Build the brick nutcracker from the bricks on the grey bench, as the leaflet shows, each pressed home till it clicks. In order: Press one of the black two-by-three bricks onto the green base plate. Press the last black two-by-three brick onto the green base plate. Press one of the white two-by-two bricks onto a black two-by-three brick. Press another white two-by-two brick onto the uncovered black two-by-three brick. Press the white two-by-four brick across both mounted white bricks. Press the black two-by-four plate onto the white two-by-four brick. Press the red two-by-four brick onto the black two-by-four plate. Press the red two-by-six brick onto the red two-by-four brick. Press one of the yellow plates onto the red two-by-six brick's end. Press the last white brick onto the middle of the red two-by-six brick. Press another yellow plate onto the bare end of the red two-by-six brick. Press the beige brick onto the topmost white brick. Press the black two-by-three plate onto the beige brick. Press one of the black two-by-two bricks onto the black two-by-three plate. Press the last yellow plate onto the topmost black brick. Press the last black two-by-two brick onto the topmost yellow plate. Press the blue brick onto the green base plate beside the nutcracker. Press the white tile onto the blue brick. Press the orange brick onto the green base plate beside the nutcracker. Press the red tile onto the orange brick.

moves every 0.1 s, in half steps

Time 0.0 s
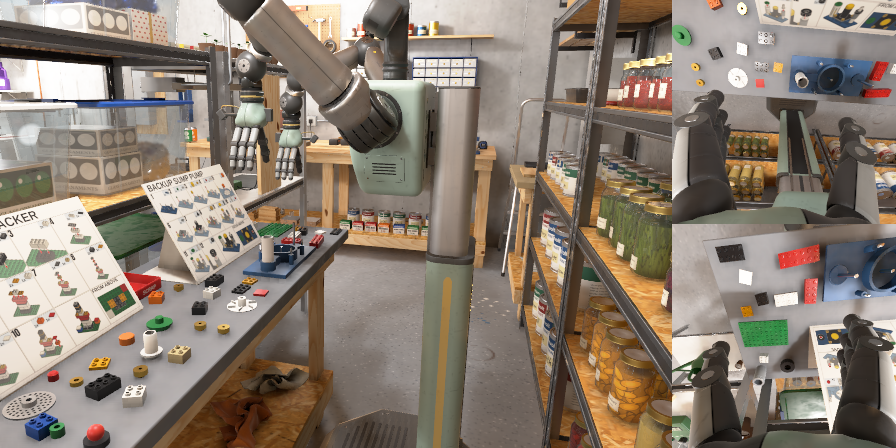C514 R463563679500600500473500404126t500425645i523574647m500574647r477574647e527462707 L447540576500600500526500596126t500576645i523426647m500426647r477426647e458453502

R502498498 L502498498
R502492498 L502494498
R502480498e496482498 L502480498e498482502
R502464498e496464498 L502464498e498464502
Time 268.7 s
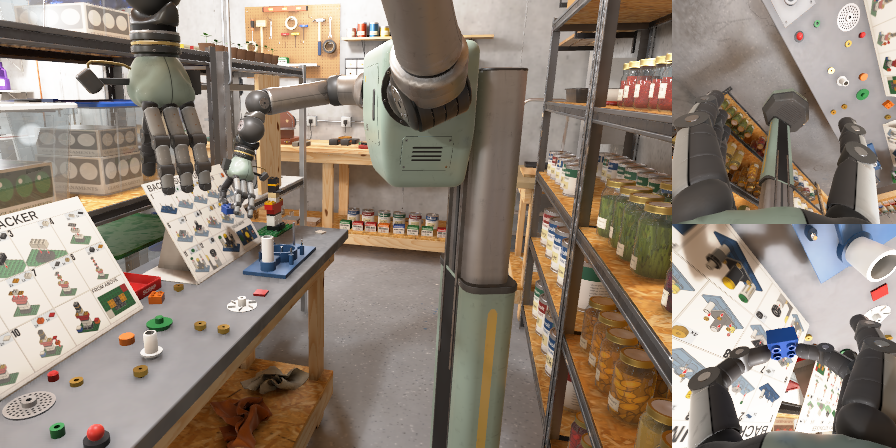C514 R427577607473593476566500425025t500477629i523579644m500520631r477580644e503495661 L443523419500600500441500581126t500576645i523426647m500426647r477426647e515447393

B480479446
B483481453
R502498496 B486484462
B490488471
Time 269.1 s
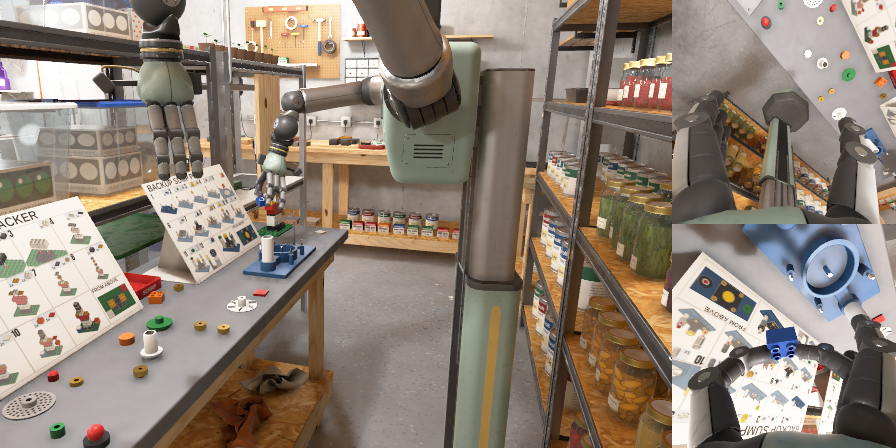C514 R446578632470593480555500417025t500476629i523580644m500520630r477581644e531495675 L437523443500600500452500588126t500576645i523426647m500426647r477426647e504447409

B494493482
B497497492
hold
hold
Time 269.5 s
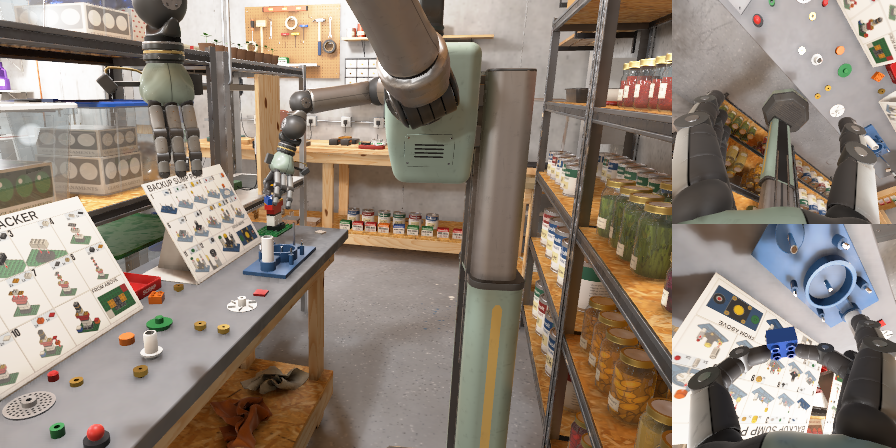C514 R450577635470593481553500415025t500476629i523580644m500520630r477581644e538495678 L436524447500600500454500589126t500576645i523426647m500426647r477426647e502447413

hold
hold
hold
hold
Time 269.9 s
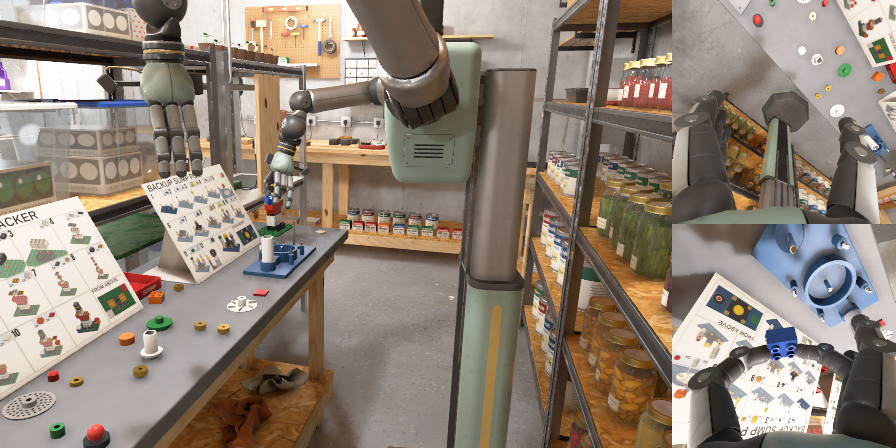C514 R450577635470593481553500415025t500476629i523580644m500520630r477581644e538495678 L436523447500600500454500589126t500576645i523426647m500426647r477426647e502447413

hold
hold
R500500502500508500500
R499502508500516500500
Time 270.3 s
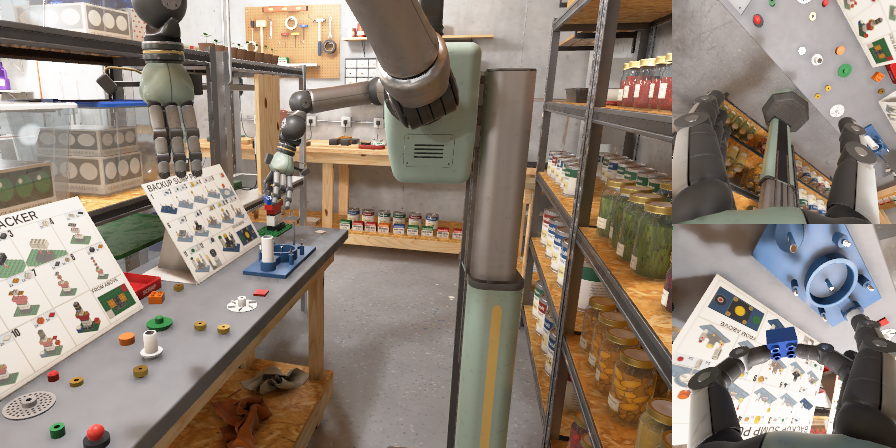C514 R450578636469593482550500413025t500476629i523580644m500520630r477581644e538495678 L436524447500600500454500589126t500576645i523426647m500426647r477426647e502447413

R499504514500524500500
R497508518500532500500
R496510524500542500500
R496512530500550500500
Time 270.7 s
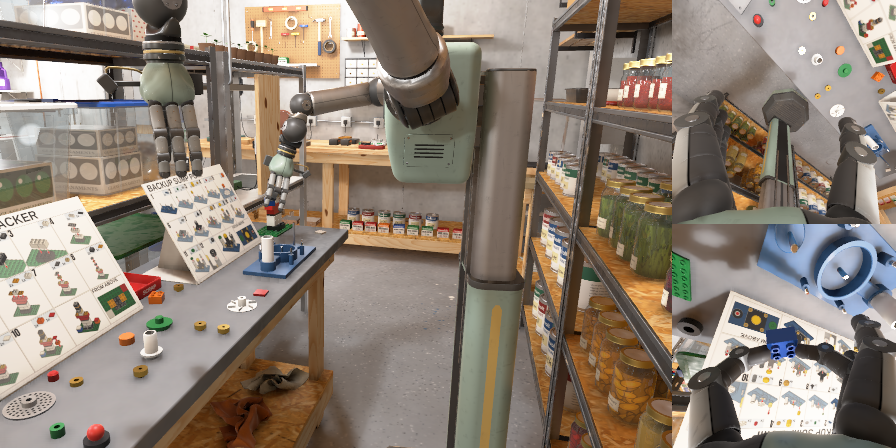C514 R448580641465593491524500403025t500476629i523580644m500520630r477581644e538495678 L436524447500600500454500589126t500576645i523426647m500426647r477426647e502447413

R501512536498556500500t500504498m500493496r500499500
R503514542498560500500t500505498i500499501m500491496
R505514548500564502500t500506498i500498501m500490495r500498501
R508514550500564502500t500507497m500489494
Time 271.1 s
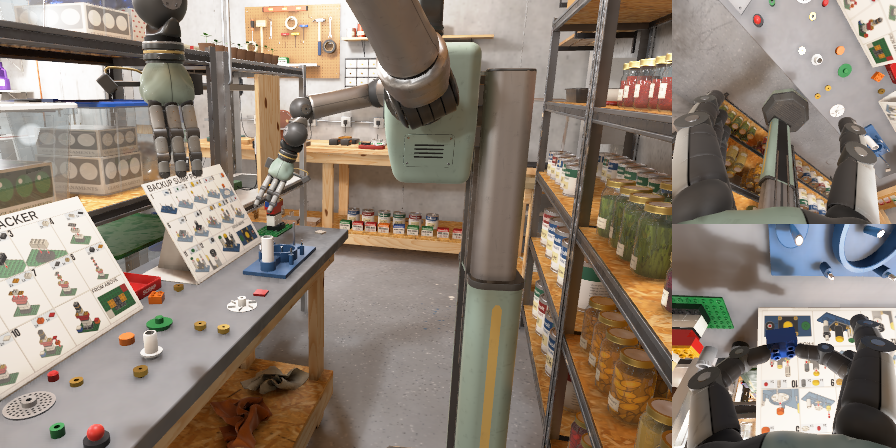C514 R448583651464593507478498403025t500476629i523579645m500519630r477579644e538496678 L436524447500600500454500589126t500576645i523426647m500426647r477426647e502447413

R510516551498562500500m500488494
R508514552498562500500t500508496i500499500m500487493
R508514552500562500500r500499500e470494496
R508514552500564502500
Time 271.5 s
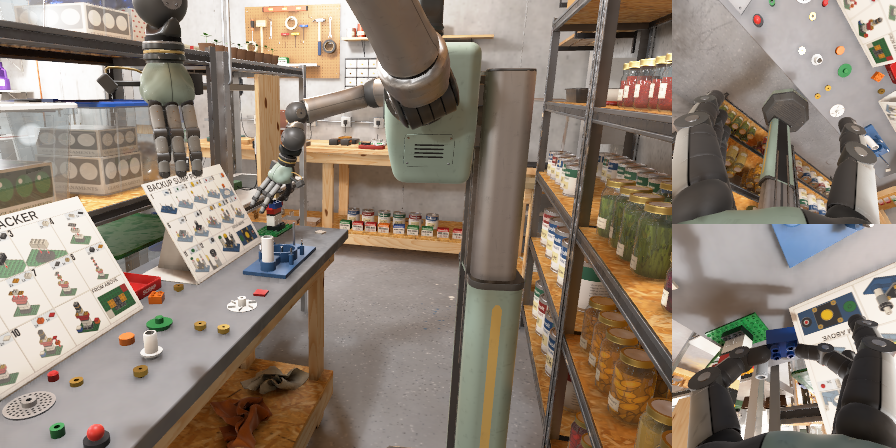C514 R450587663471593521435497424025t500476629i523578645m500519630r477578645e535496677 L436524447500600500454500589126t500576645i523426647m500426647r477426647e502447413

R508514552500564502500
R508516550500564502500
R506516550500562502500
R501516548500562502500
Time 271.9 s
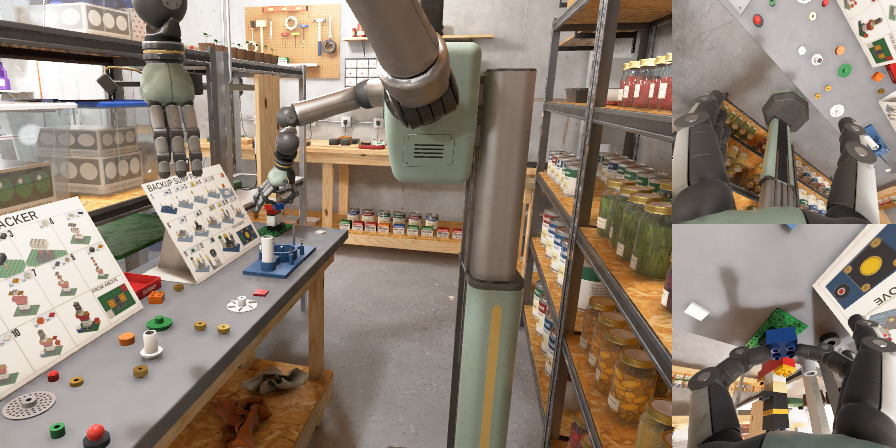C514 R451591675483593532407496464025t500477629i523578645m500519630r477578645e528497676 L436524447500600500454500589126t500576645i523426647m500426647r477426647e502447413

R497520542500560502500
R493524537500558502500
R486528529500554502500
R479532521500548502500e432510471
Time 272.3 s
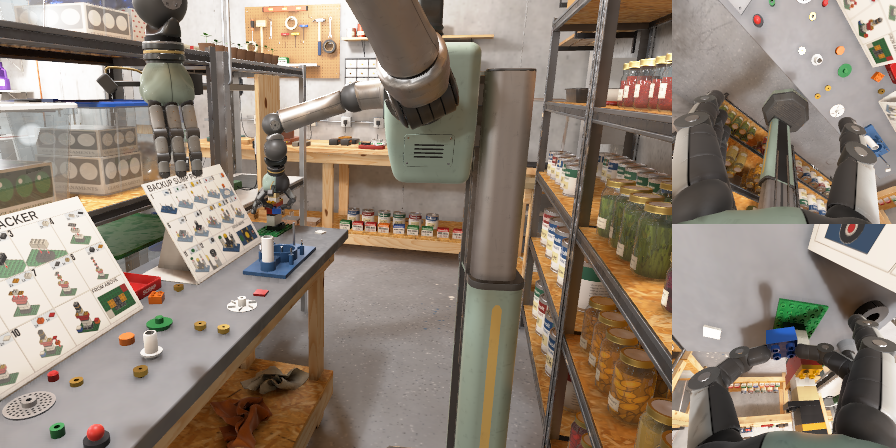C514 R448598683497593535400495506025t500477629i523578645m500519630r477578645e517500672 L436524447500600500454500589126t500576645i523426647m500426647r477426647e502447413

R479536516500542502500e436516468
R479540512502534502500e442524468
R486542505502522502500
R492534503500512502500t500507497m500489495
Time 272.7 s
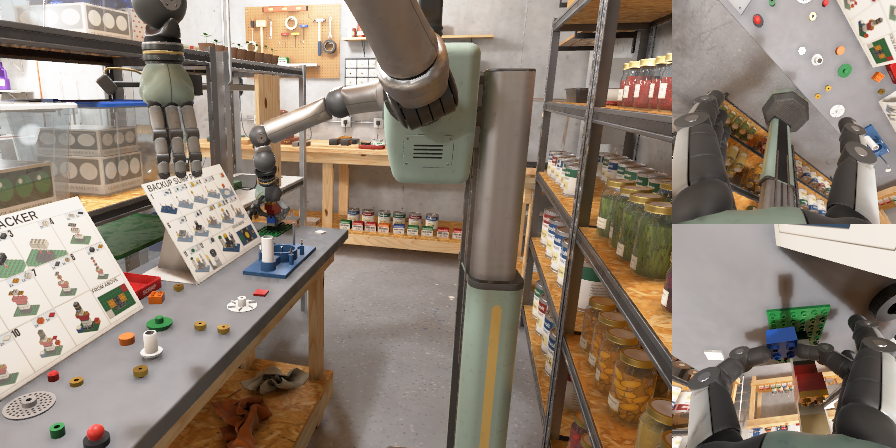C514 R444607685504593536404494528025t500477629i523578645m500519630r477578645e506504666 L436524447500600500454500589126t500576645i523426647m500426647r477426647e502447413

R500524502t500506497m500490495
R504516500t500504498i500499500m500494497
R502508498i500501500r500501500
R500502498
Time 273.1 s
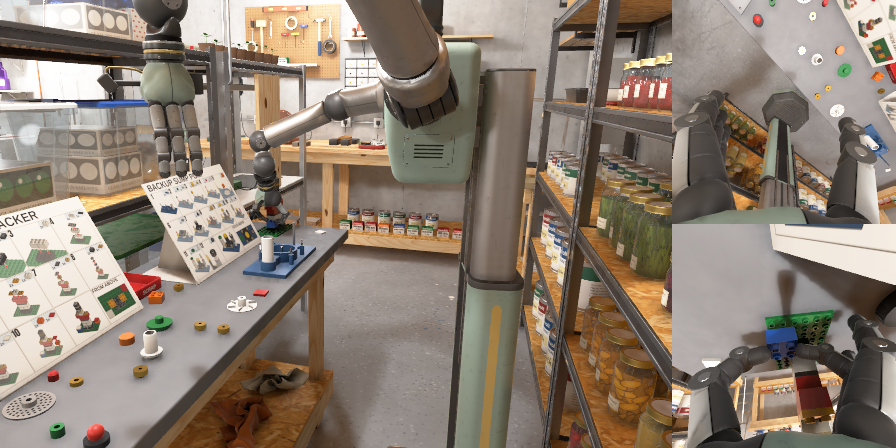C514 R444610685505593536405493529025t500477629i523578645m500520630r477578645e504506665 L436524447500600500454500589126t500576645i523426647m500426647r477426647e502447413

Ri500502499r500502499
hold
hold
R504498500
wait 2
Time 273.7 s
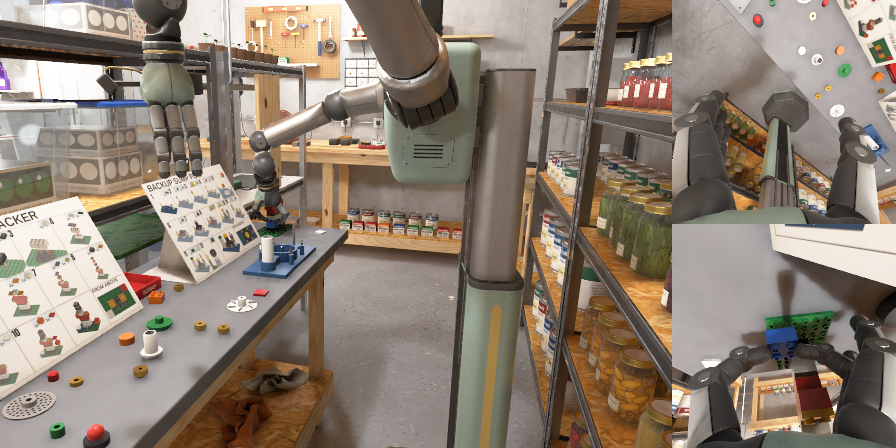C514 R444610685504593536405493529025t500477629i523579644m500520630r477580644e504506665 L436524447500600500454500589126t500576645i523426647m500426647r477426647e502447413

hold
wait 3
R508506499502500504500t500505498m500491496
R512514503503498508500i500500501r500499501
R513522509502498506500t500506498i500499501
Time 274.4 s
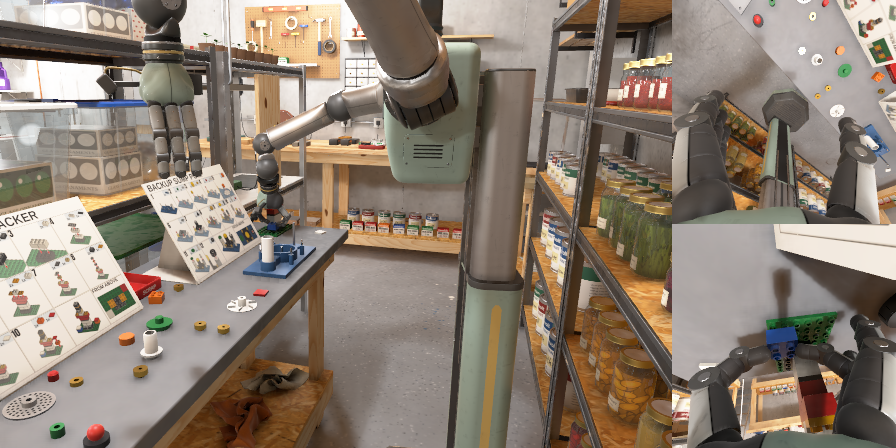C514 R445612685502593537405491529025t500477629i523580644m500520630r477580644e506507666 L436524447500600500454500589126t500576645i523426647m500426647r477426647e502447413

R511524513r500498501
R505518510
hold
R500502500
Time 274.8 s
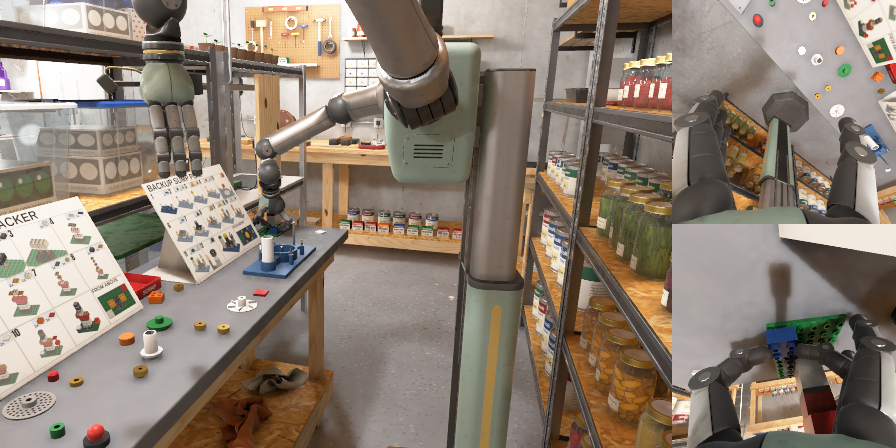C514 R446616687501593537405490528025t500477629i523579645m500520631r477578645e507509666 L436524447500600500454500589126t500576645i523426647m500426647r477426647e502447413

R502502500
R504504500
R504508500t500507497i500499500m500489495
R504516502t500508496m500487493
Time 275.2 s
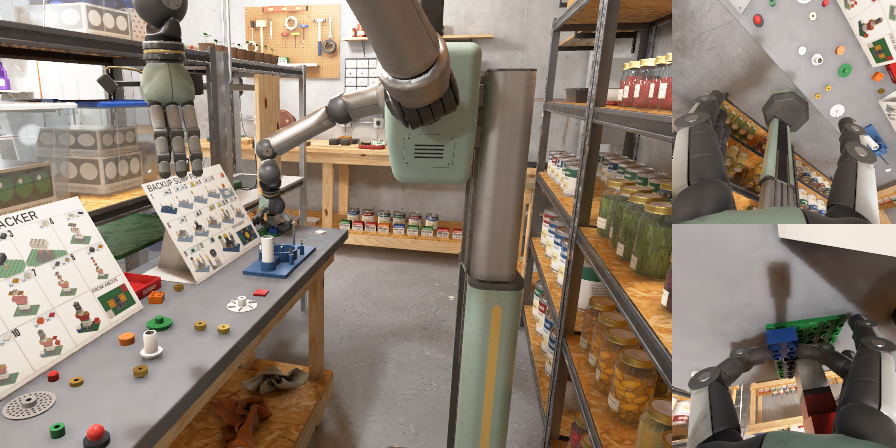C514 R446617687501593537405489528026t500477629i523578645m500520630r477578645e507509666 L436524447500600501454500589126t500576645i523426647m500426647r477426647e502447413

R506522504498500498500t500509496m500485493
R506526504t500510496m500483493
R506530506t500511496m500482493
Rt500512495m500481493
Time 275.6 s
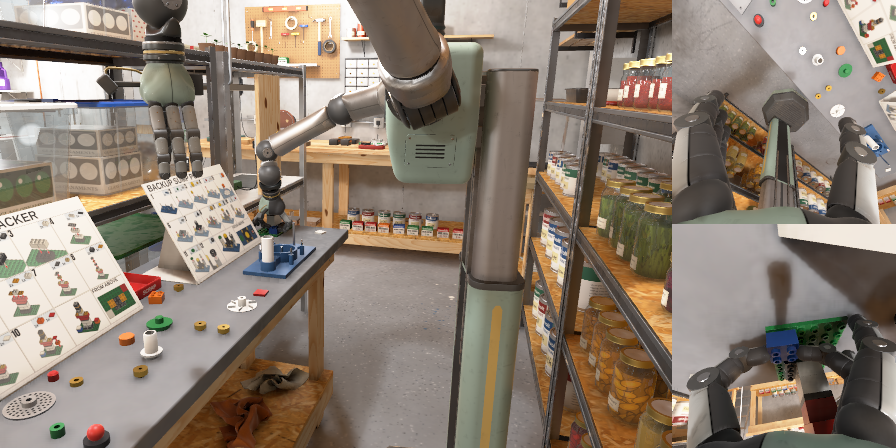C514 R446618688501593537405489528027t500476628i523578645m500521627r477578645e506510665 L437524446500600501454499589126t500576645i523426647m500426647r477426647e502447413

R508526503
hold
hold
R504506502t500510496m500486496
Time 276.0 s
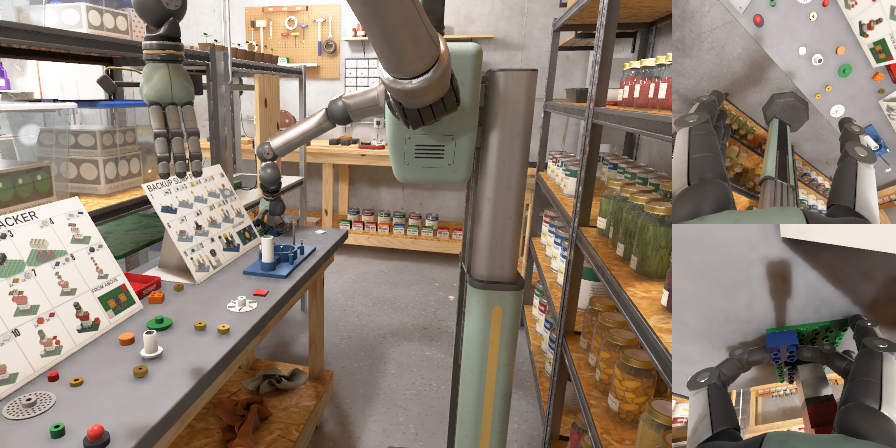C514 R446619688500593536405489528026t500476628i523578645m500520628r477578645e506511665 L436524446500600501454499589126t500576645i523426647m500426647r477426647e502447413

R502496500500500500500t500503499m500494499
R502496500t500500499m500499500
R504496500t500499499m500501499
Rm500501500
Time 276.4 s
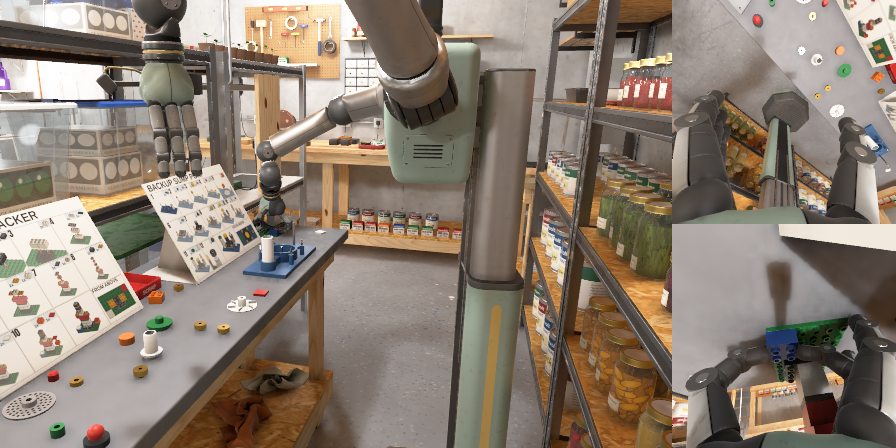C514 R446618688500593536405489528028t500475628i523578645m500521628r477578645e507510666 L436524447500600500454500589126t500576645i523426647m500426647r477426647e502447413

R502494498t500499500m500501500
R502484498t500497500m500503500
R502472498t500495500i500505498m500505500r500505498
R506460498i500513493m500505501r500513493
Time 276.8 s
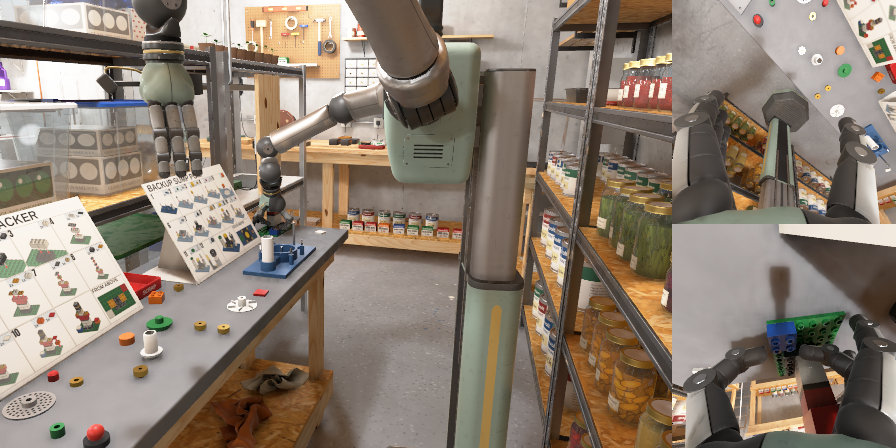C514 R446614688501593536405490528034t500472628i523580644m500524628r477580644e508509667 L436524447500600500454500589126t500576645i523426647m500426647r477426647e502447413

R512454493500496498500t500499501i500514492m500502502r500516491e511474509
R533458482500486498500t500498501i500513492m500504502r500517489
R552466470500476498500i500511492r500513491
R572480467500474496500i500509493r500508493
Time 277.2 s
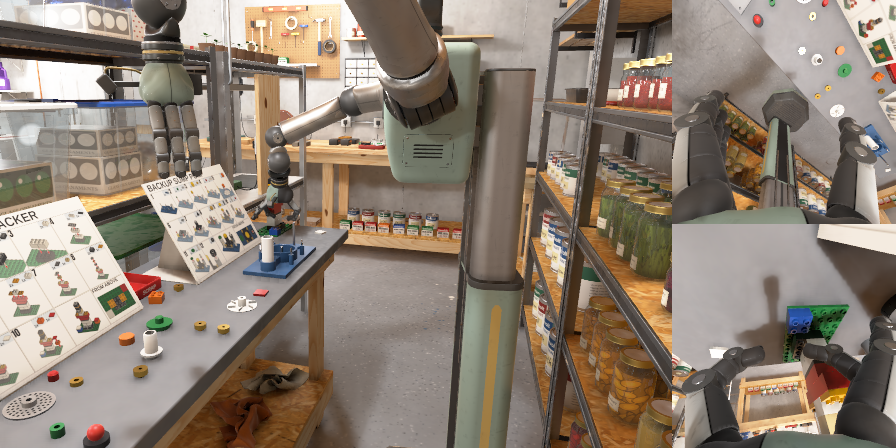C514 R454606683497593536402491515040t500470629i523596634m500528630r477599632e517503672 L436524447500600500454500589126t500576645i523426647m500426647r477426647e502447413

R582492466500476496500i500507494r500504496
R587500476m500501501r500504497
R586502492500500496500r500504496
R571504515500520496500
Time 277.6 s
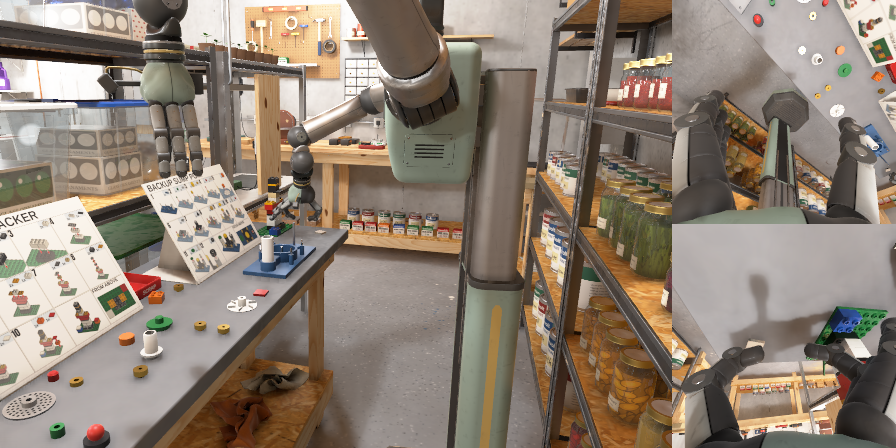C514 R473606680497593537401493510042t500470629i523601630m500529631r477601630e533502677 L436523447500600500454500589126t500576645i523426647m500426647r477426647e502447413

R555504536498538496500i500501500
R544506549498544496500r500501499
R536506552500544498500
R536506552500540498500
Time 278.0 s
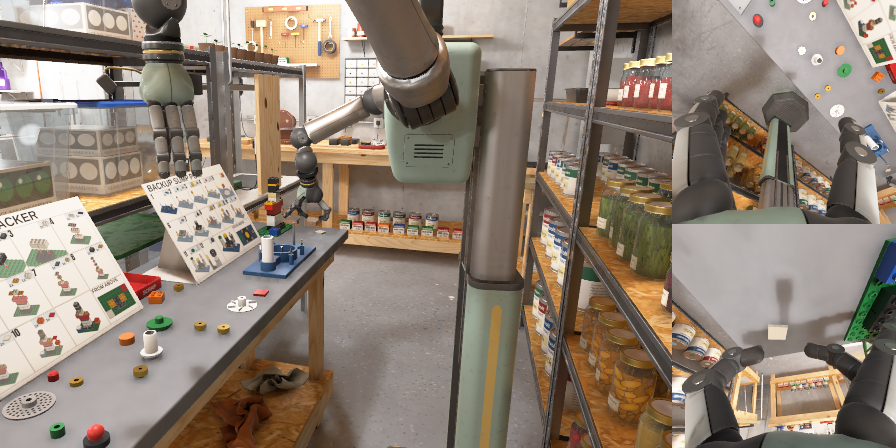C514 R482608691510593534409495541042t500470629i523603629m500529631r477603629e535502677 L436524447500600500454500589126t500576645i523426647m500426647r477426647e502447413

R533508546500534498500
R528516534500522498500e492502499
R521524521500510498500e490498499
R511522509e492502499
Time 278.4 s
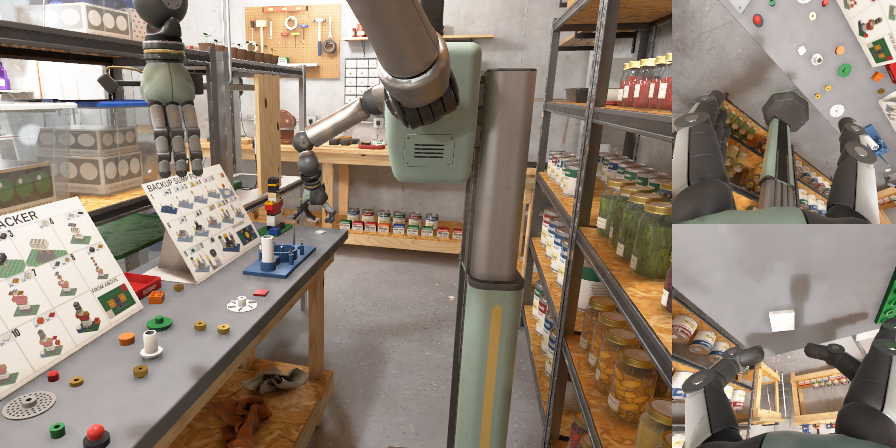C514 R487612698517593532416497554042t500470629i523602629m500529631r477603629e535502677 L436523447500600500454500589126t500576645i523426647m500426647r477426647e502447413

R502514500
R502508498
R502504498
hold
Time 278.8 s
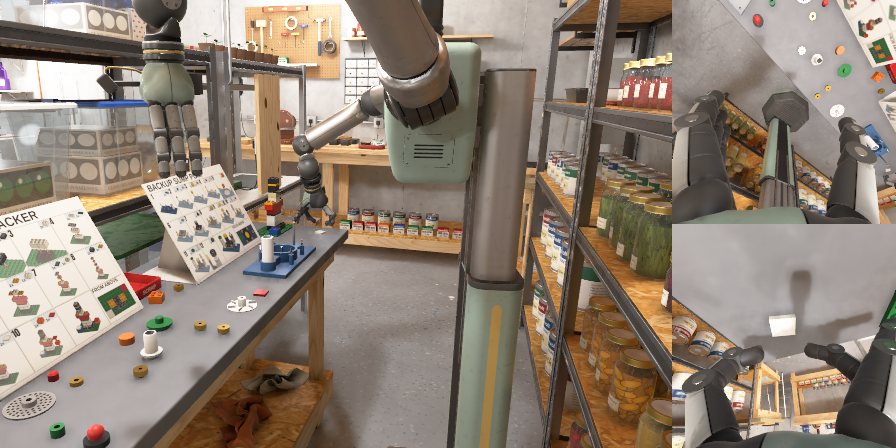C514 R487614698517593532416497554042t500470629i523602630m500529631r477603629e534503677 L436524447500600500454500589126t500576645i523426647m500426647r477426647e502447413

hold
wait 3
R500502498
R500508496
R500522498
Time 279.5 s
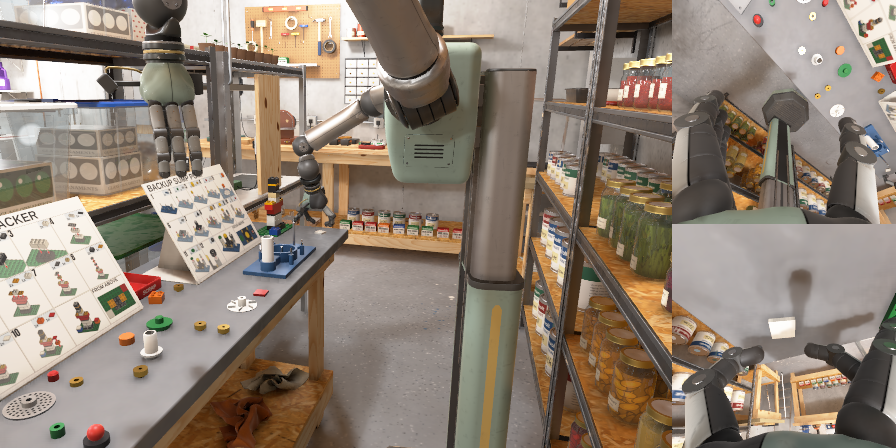C514 R487615697517593532416497554042t500470629i523602629m500529631r477603629e533504677 L436524447500600500454500589126t500576645i523426647m500426647r477426647e502447413

R502532498
R502530498
R502522500t500502500m500498500
R502514498t500506500m500495500
